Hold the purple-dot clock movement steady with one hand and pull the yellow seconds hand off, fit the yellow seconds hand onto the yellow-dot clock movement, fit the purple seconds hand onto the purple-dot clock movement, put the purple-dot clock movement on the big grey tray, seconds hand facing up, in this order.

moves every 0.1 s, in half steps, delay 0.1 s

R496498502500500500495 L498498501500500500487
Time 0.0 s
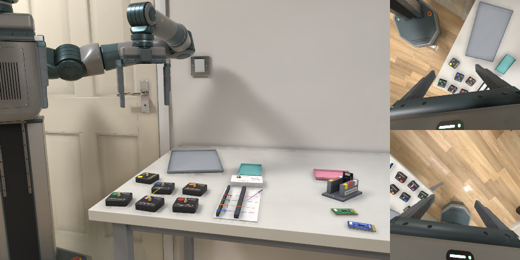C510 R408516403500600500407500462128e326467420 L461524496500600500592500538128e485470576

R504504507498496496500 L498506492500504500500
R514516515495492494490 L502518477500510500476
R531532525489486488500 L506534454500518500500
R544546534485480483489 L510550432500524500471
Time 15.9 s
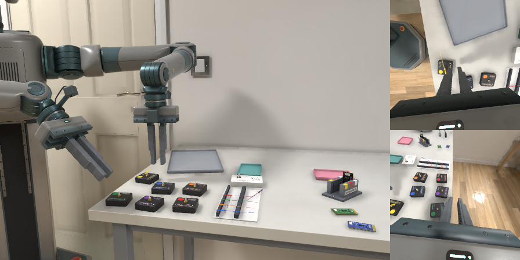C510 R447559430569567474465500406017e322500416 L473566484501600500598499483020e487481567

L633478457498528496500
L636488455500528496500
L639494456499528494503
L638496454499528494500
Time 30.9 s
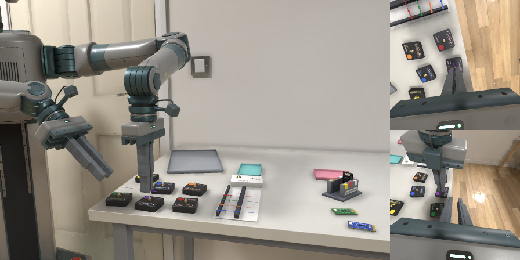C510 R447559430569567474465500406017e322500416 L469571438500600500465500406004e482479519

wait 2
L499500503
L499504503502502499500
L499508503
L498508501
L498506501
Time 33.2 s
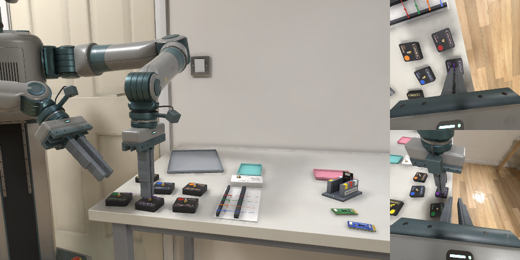C510 R447559430569567474465500406017e322500416 L469575438500600501465501407004e481481518

L496504502e496496493
Le496498488
hold
hold
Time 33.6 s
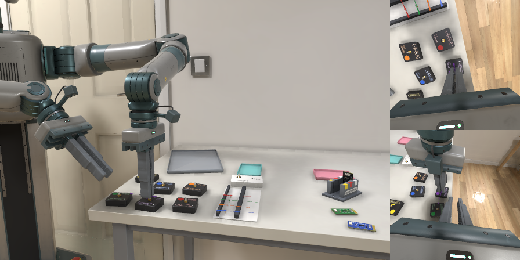C510 R447558430569567474465500406017e322500416 L469575438500600500465500406004e481480518

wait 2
L498504501
hold
L498502501
L498500501500500500540
L498500501500500500540
L498500501500500500540
L496500502500500500540
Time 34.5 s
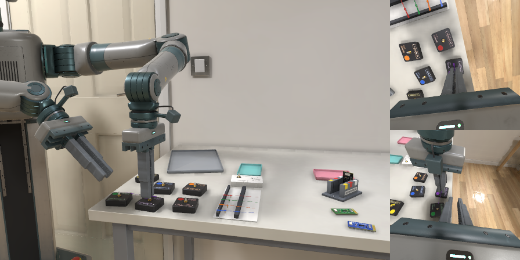C510 R447559430569567474465500406017e322500416 L469575438500600501465501406004e481480517

L496500502500500500540
L496498502500500500540
L498496501500500500524
hold
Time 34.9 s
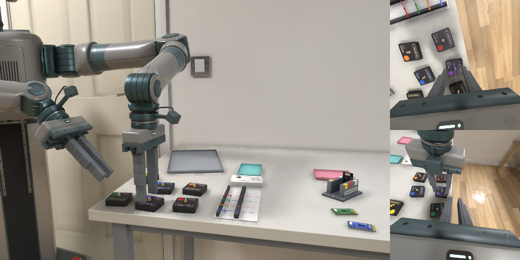C510 R447559430569567474465500406017e322500416 L469575438500600501465501406062e481480517

L498496501
hold
L496498502501500502500
L498504501504500512500
L498508501510500524500
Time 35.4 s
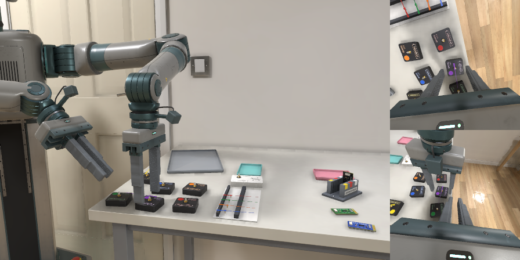C510 R447558430569567474465500406017e322500416 L469575438499600501465501406068e481480517

L498512501513498534500
L498514501516498539500
L497514499515500542500
L496514502514500540500
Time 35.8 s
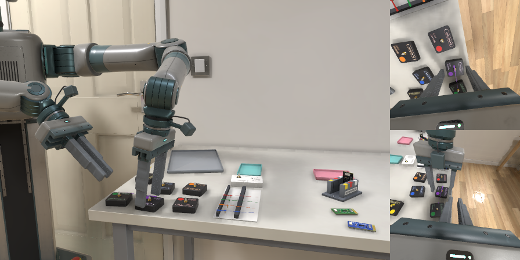C510 R447559430569567474465500406017e322500416 L469577438480598509465501406068e480484514

L496510500511500535500
L496506502509500527500
hold
hold
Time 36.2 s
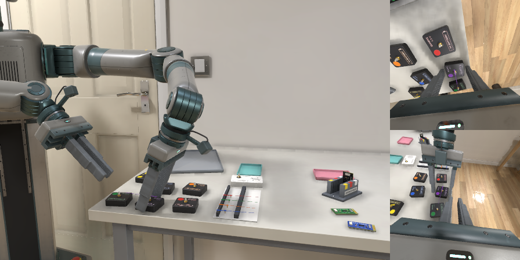C510 R447559430569567474465500406017e322500416 L469579438462591515465501406068e478491508

hold
hold
L498498501500500500481
hold
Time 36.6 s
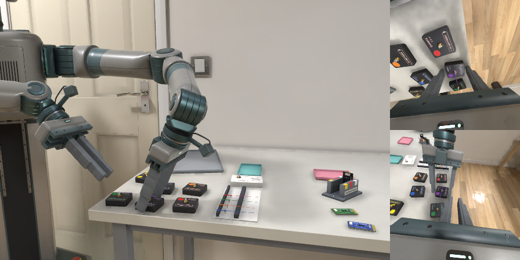C510 R447558430569567474465500406017e322500416 L469579438461591515465501406066e477493507

hold
hold
L496498502500500500492
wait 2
L496478502
L497458504e501480502
L502442513e506466512
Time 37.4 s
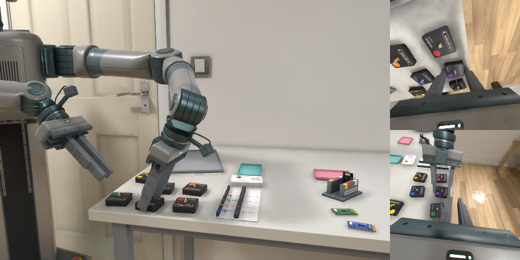C510 R447559430569567474465500406017e322500416 L469579438460590515465501406055e477492507

L507438530500504500500e513468525
L518450562500508500500e524472551
L529466593500514500500
L539480620500518500500
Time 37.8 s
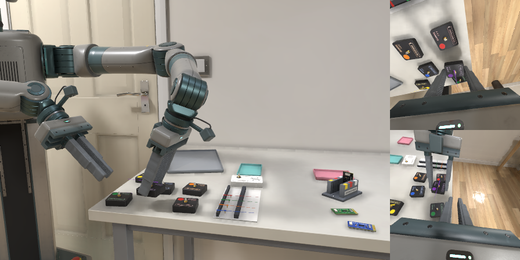C510 R447559430569567474465500406017e322500416 L470570442461591516463500407055e480487512

L541488634501520502500
L542492640501520502500
L543494642501520502500e521494608
L544496644502522499500
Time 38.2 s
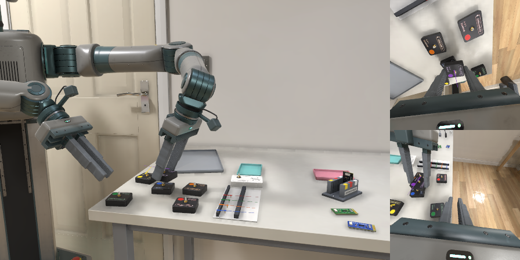C510 R447559430569567474465500406017e322500416 L477568462462591519454500411055e485485530

L544496644502522499500
L544498644502522499500
L544498644502520499500
L543504642500520500500
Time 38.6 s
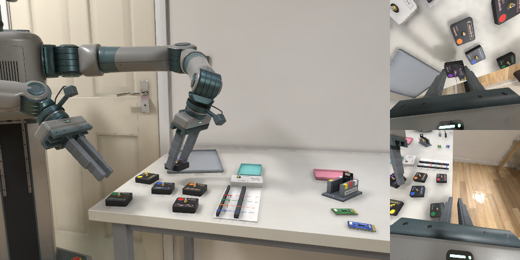C510 R447559430569567474465500406017e322500416 L485568485465591524443500418055e488484550

L542510640501520502500
L540518630501520502500
L537524616502518499500
L528526594502514499500
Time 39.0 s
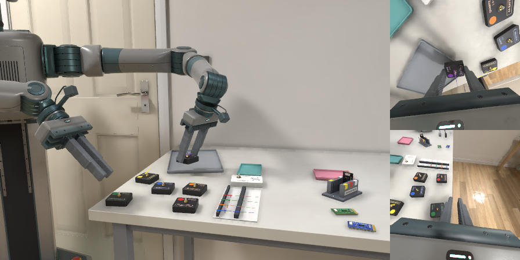C510 R447558430569567474465500406017e322500416 L492570508468591527434499425055e487486568

L520526570502510499500
L512524546
L506524526500504500500
L502526513
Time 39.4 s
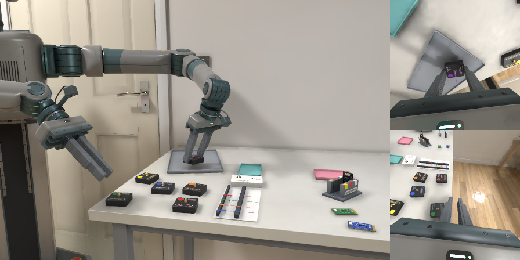C510 R447559430569567474465500406017e322500416 L496574521470590530430500429055e486488576

L499524507
L499516503499500498500
hold
hold
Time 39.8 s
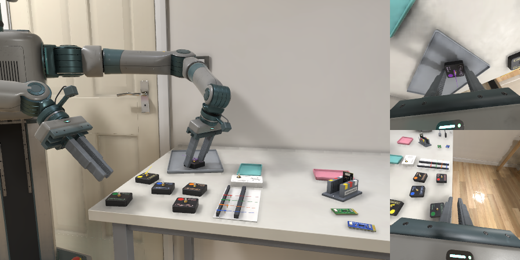C510 R447559430569567474465500406017e322500416 L497578523470590530429500430055e486488576

hold
hold
L498500501500500500519
L498496501
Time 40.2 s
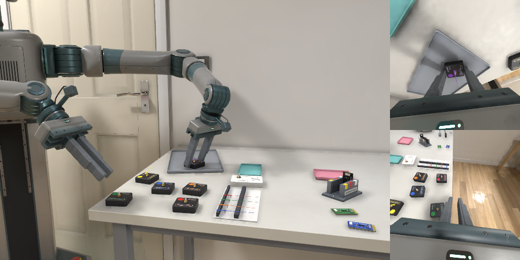C510 R447559430569567474465500406017e322500416 L497578523470591530429500430058e486488576

L496480502
L496458500
L496434497
L498416487
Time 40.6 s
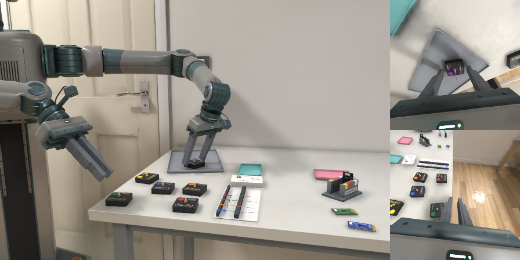C510 R447559430569567474465500406017e322500416 L497575523470591530429500430074e486488577

Re504504503 L502406468e504480478
L505404448e507476456
L507410438e510476441
L504420437e509478439
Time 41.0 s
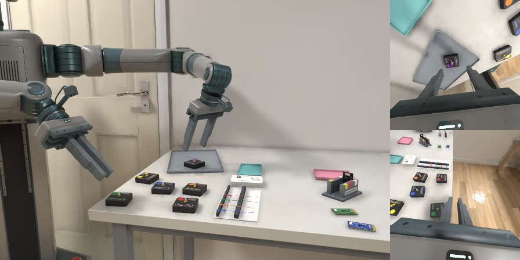C510 R447559430569567474465500406017e322500416 L498561517471591530429500430074e486485576

L503436449e508482444
L502452461e504480455
L500470478e503490471
hold
